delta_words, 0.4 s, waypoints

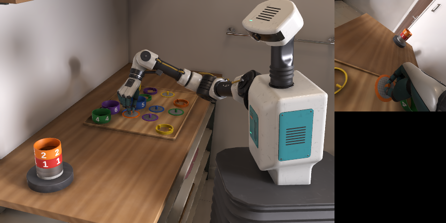R -131 661 1429, 0 100 0, -51 0 -86, 1, tips 15 34 124, 16 55 126, 7 44 65, -10 41 57, -21 40 52. Base. Camera 1543, 2 42 91, 100 -4 0

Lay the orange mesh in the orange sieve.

R left 21 up 18 near 37 cw 1 close 1t501514495i503486495m500501499r499501499l500501499
